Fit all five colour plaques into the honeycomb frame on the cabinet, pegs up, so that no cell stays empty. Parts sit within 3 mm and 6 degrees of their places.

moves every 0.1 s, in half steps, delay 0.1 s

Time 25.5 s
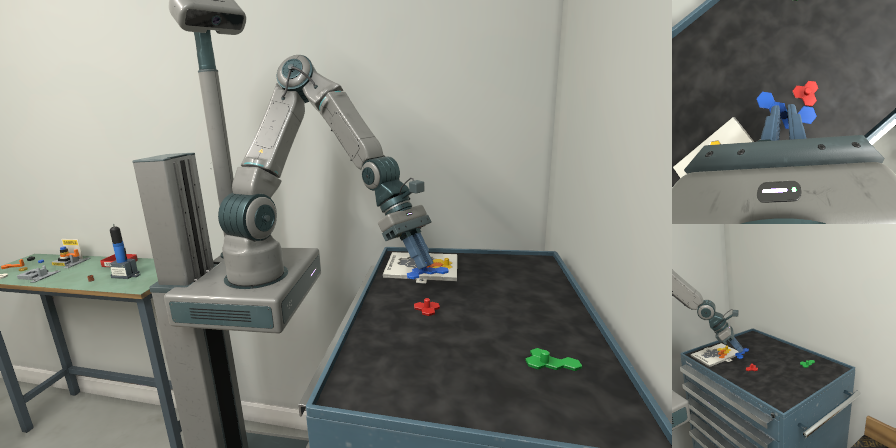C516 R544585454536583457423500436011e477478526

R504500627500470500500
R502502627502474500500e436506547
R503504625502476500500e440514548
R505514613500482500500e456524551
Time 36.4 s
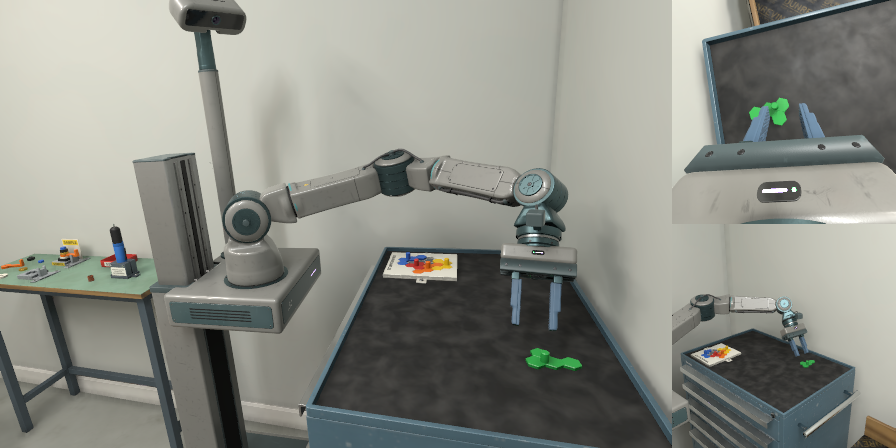C516 R574590388474581448410499544042e535541488

R506536489
R504526501498498500500
R502514502
hold
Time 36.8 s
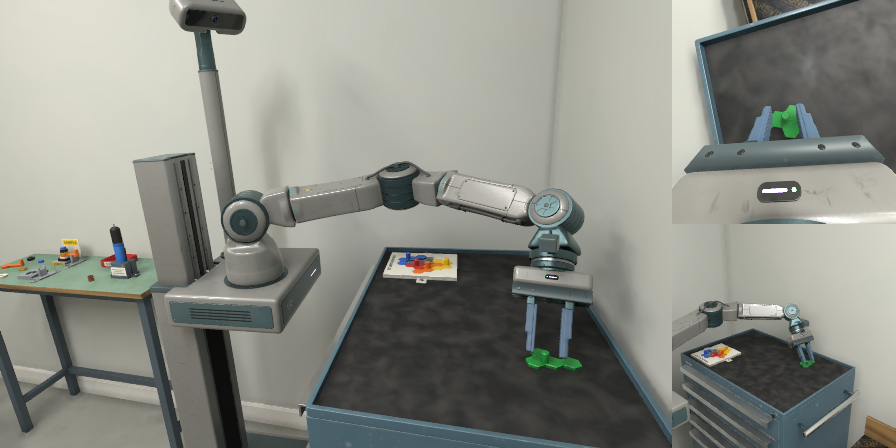C516 R576597384473581449411500546034e536546482

R498500500
hold
R500500500
hold
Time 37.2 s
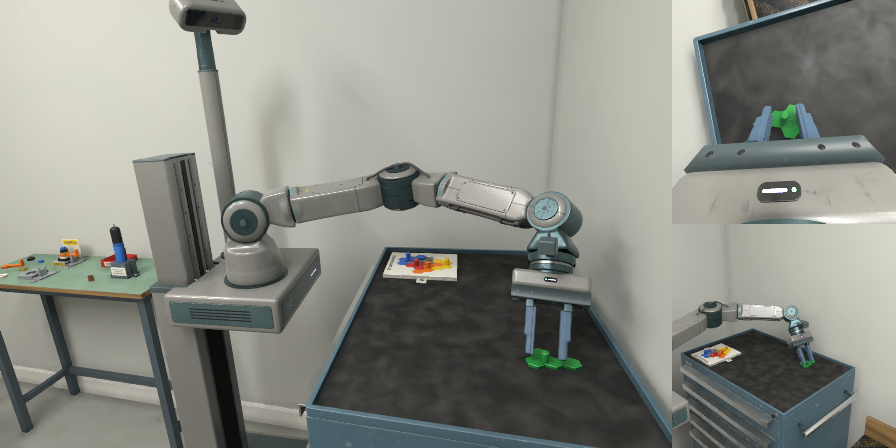C516 R576598384473581448411500546034e536546482

hold
R500502500
R500504502500500500488
R500504502
hold
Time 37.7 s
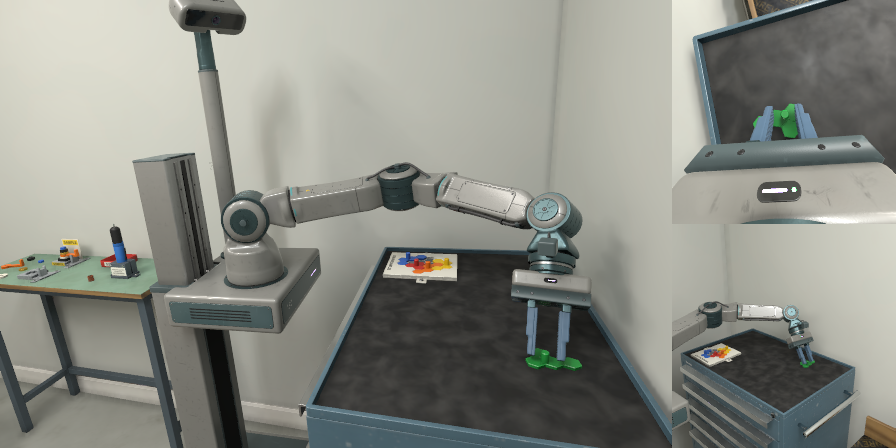C516 R576599384473581448411500546022e536547482

hold
R498500500500500500478
hold
R500500500
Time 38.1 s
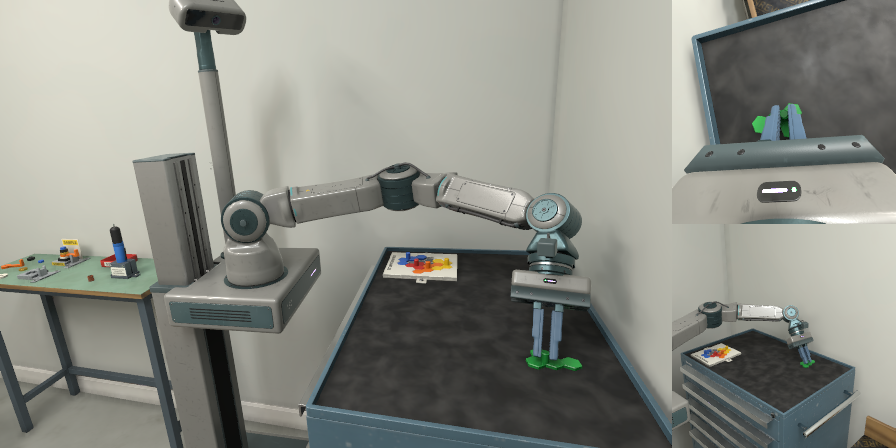C516 R576599384473581448411500546011e536547483

hold
R500498500
R500488500
R500472502
R497450514500496500500
R496434530500488500500
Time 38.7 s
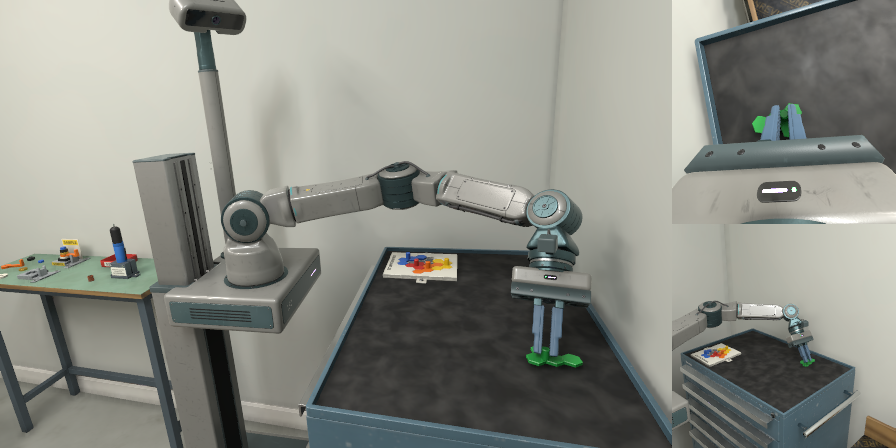C516 R576596384473581448411500546011e536545483

R492444555500472500500
R487466577500458500500
R489486581500448500500
R490494571500442502500
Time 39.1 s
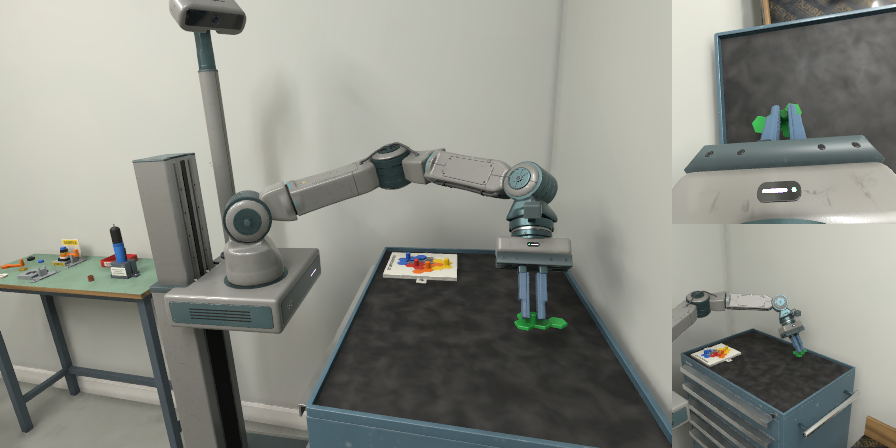C516 R574586395484582444404501528011e533534499

R490500561500440502500
R491500557500438500500
R493500560500438500500e433386520
R493500558500438500500e423376489
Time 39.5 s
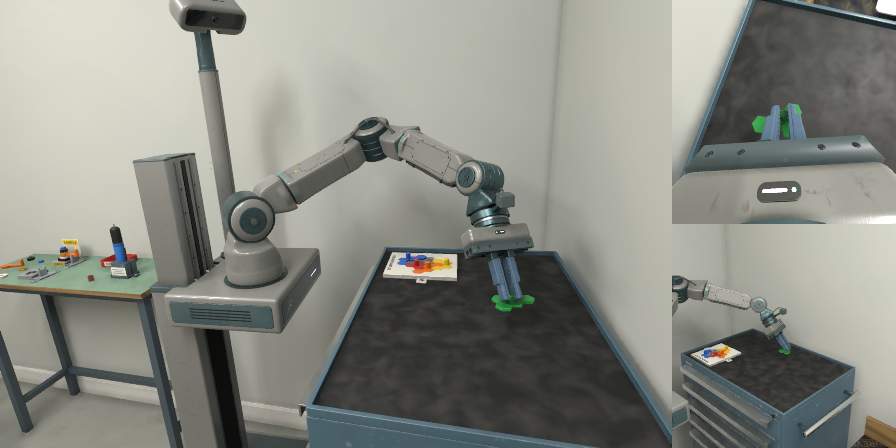C516 R572585409509581443401500484011e523517516

R493502558502438502500e416374460
R491502557502438502500e408376429
R491502559502436500500e401384400
R493500560502438500500
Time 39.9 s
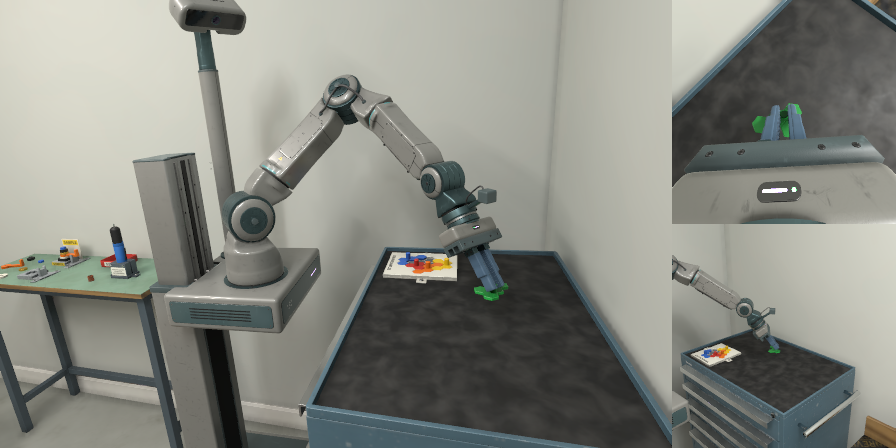C516 R570586422533582453418500443011e505491508

R494498552500444500500
R495498546500452500500e429456403
R496498544502456500500e441472415
R497500546502456500500e448482421
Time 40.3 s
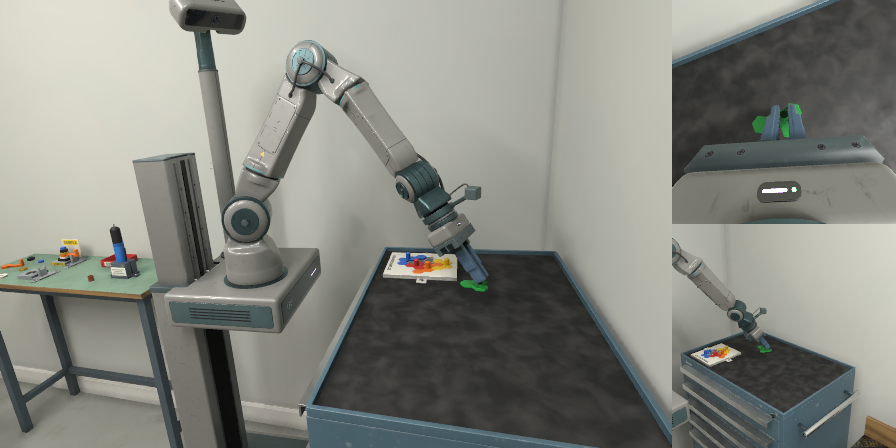C516 R568585432549581469447500415011e488475486

R496500544500456500500e454488430
R494500544500456500500e463494446
R494500552502448500500e472496464
R493500560502440500500e482498478
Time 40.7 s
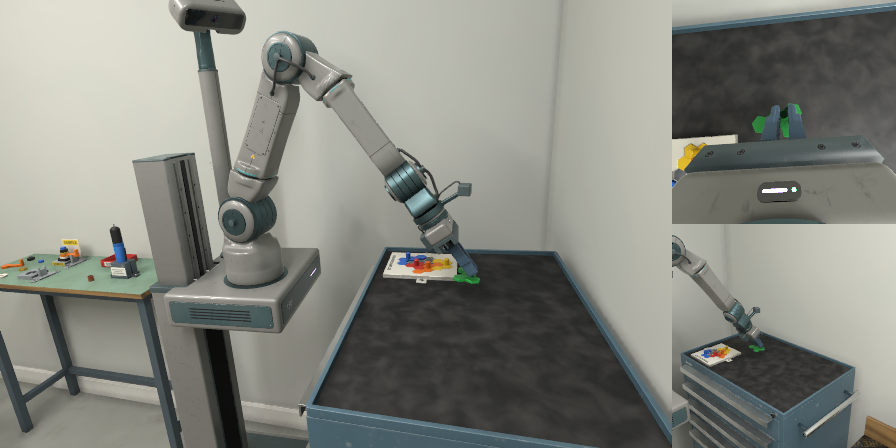C516 R566585442556581485476499403011e478472472

R492502564502436500500e492500486
R490502563500436500500
R490502563500436500500
R488500563502436500500
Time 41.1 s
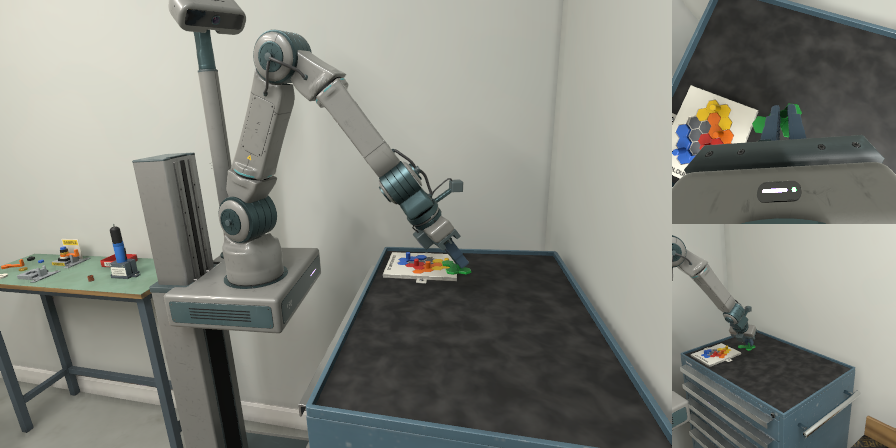C516 R564585455557581511521499402011e476472468

R488500561502436500500
R488500561502436500500
R490500561500438500500
R488500563500438500500
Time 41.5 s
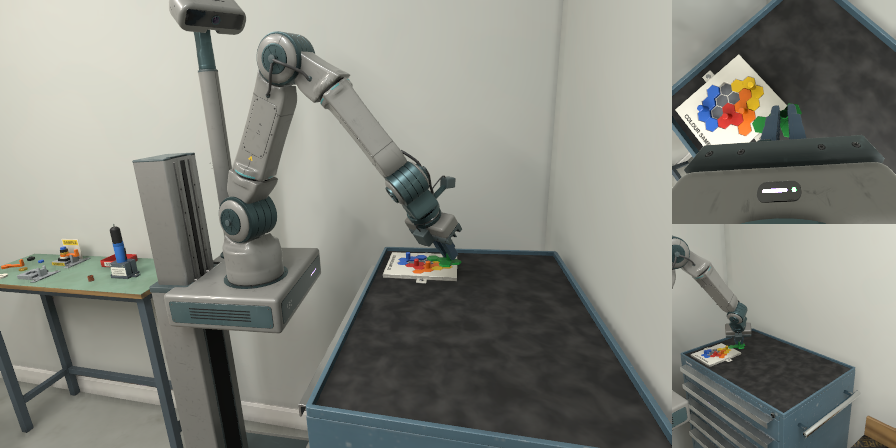C516 R561585468545581536563500422011e478473467

R488500563500438500500
R486500564502438500500
R487500571502438500500
R485502577500442500500
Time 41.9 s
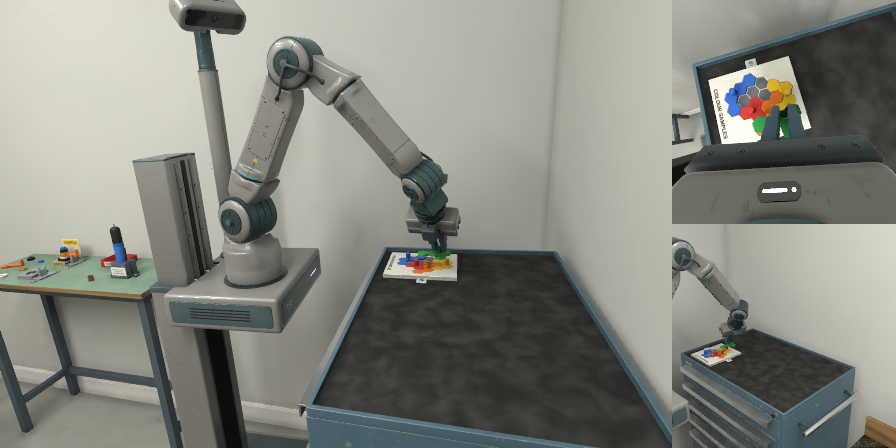C516 R558585481524581553591500458011e483476466

R485508581500456500500
R485516579500470500500
R490520555500484500500
R495522528
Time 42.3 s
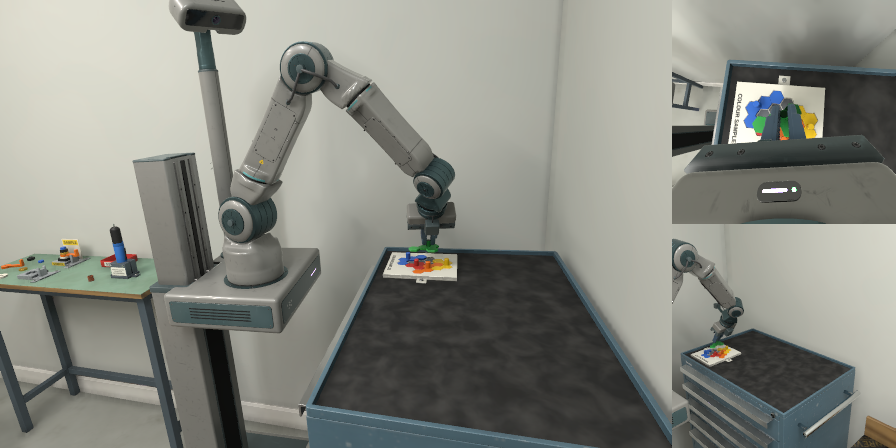C516 R555587497506581558600500491011e488478469

R497514507500498500500
hold
R500500500
hold
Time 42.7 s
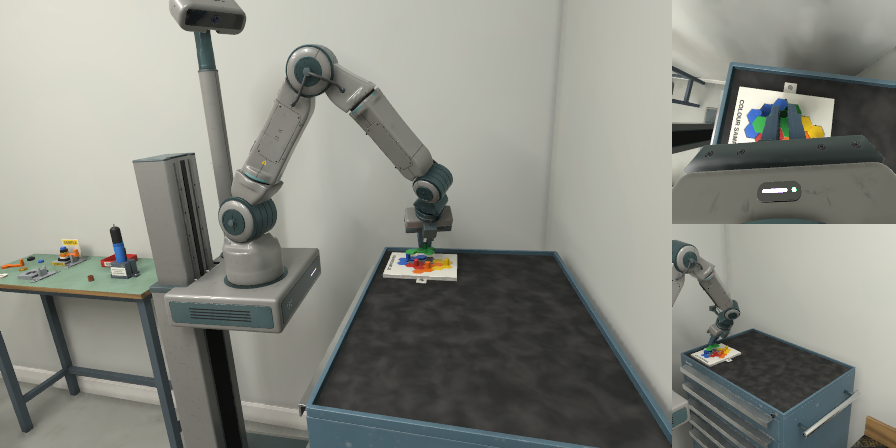C516 R554590501504582558600500494011e490479469

R500502500
R500512498500502500500
R500524498
R500528498
R500526498
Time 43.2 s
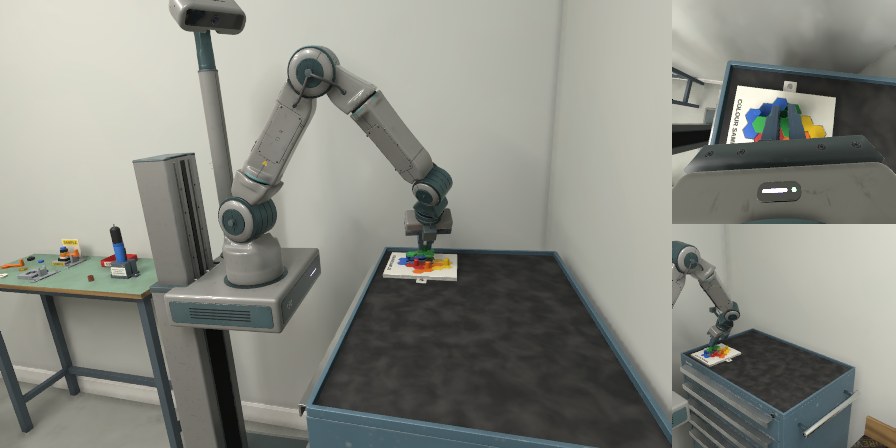C516 R554593501504582558600500493011e492480468

R500520500
R500514500
R500508500
R500504500
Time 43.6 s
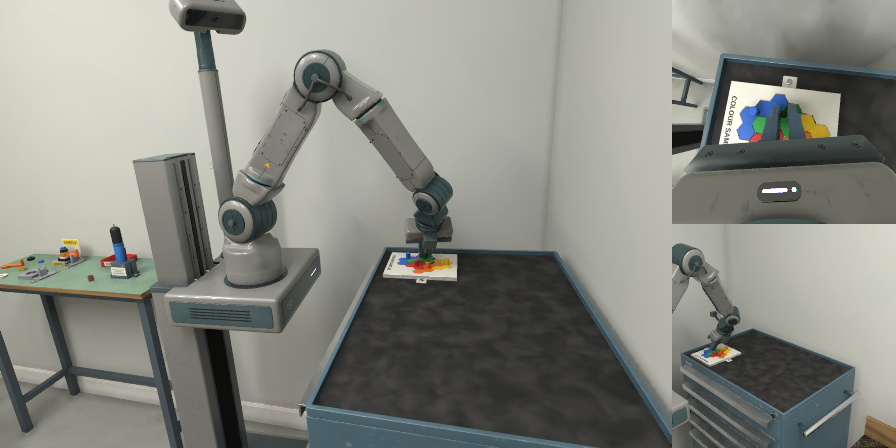C516 R554597501504582558600500493011e494482467

hold
hold
R500502500500500500510
R500502500500500500508
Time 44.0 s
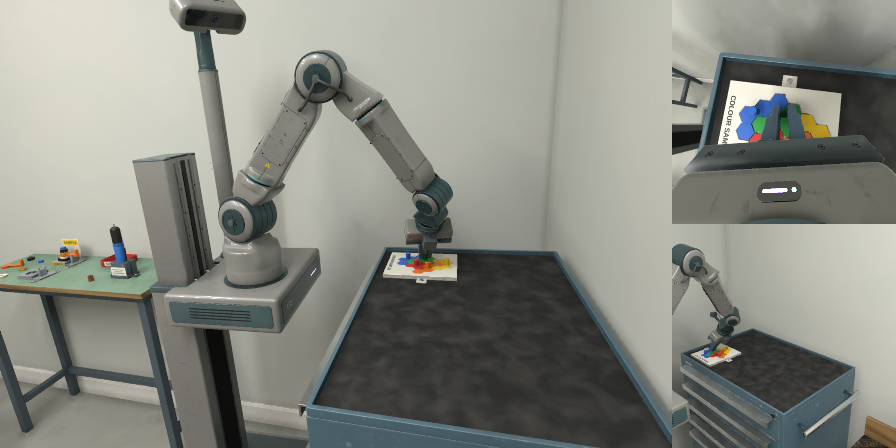C516 R554597501504581558600500493013e495482467

hold
hold
R500492500
R500478500
R499452496500500500519
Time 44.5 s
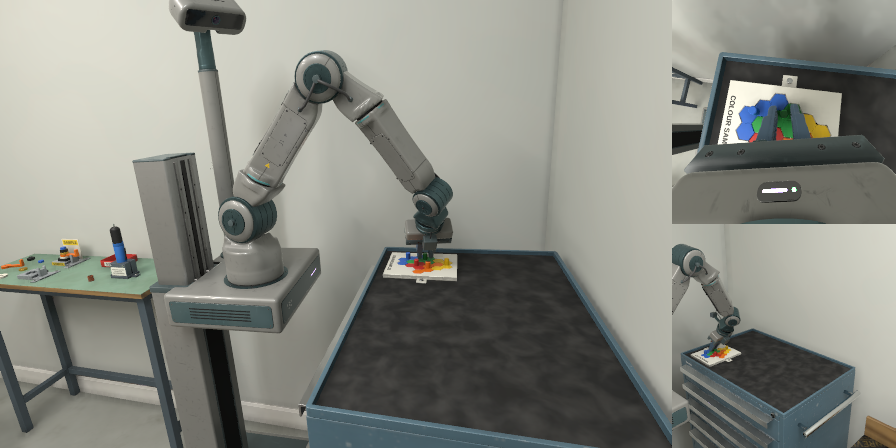C516 R554597501504581558600500493019e495482467

R498422487
R497404473500500500540
R496404458500500500535
R496422456500500500517
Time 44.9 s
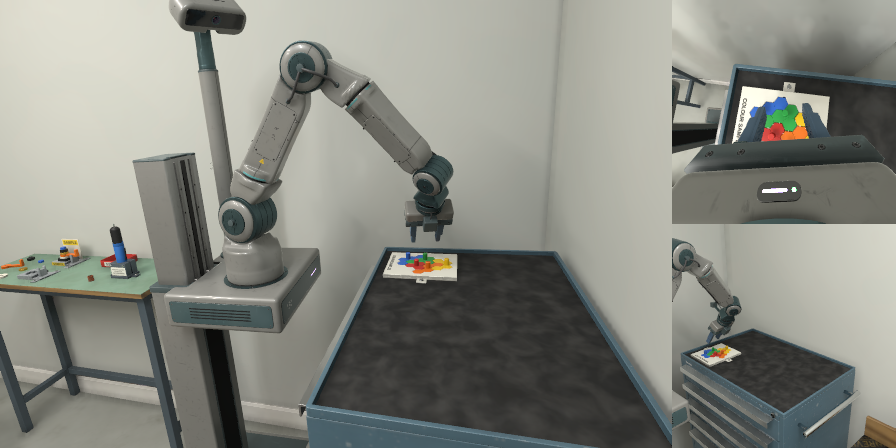C516 R554583498504582558600500493063e486476470

R498448467
R499472482
R499490494
hold
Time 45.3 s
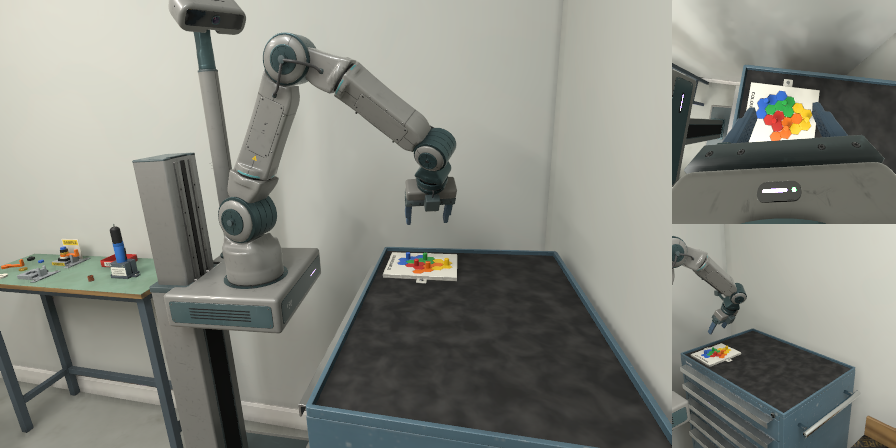C516 R553570491504582558600499493080e479473471

hold
hold
hold
hold
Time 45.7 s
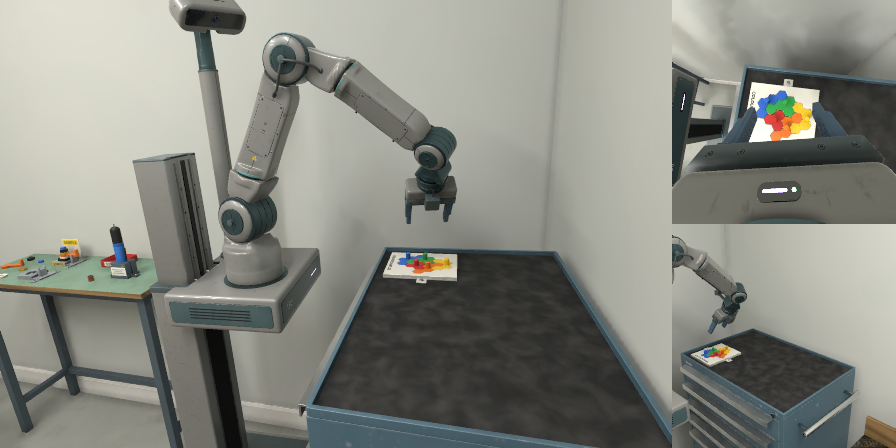C516 R553570491504582558600500493080e479473471

hold
hold
hold
hold
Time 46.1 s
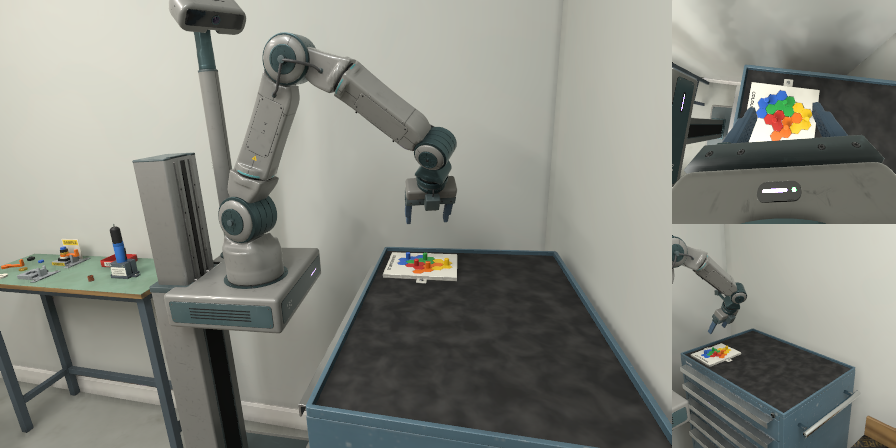C516 R553570491504582558600500493080e479473471

hold
hold
hold
hold
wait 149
done
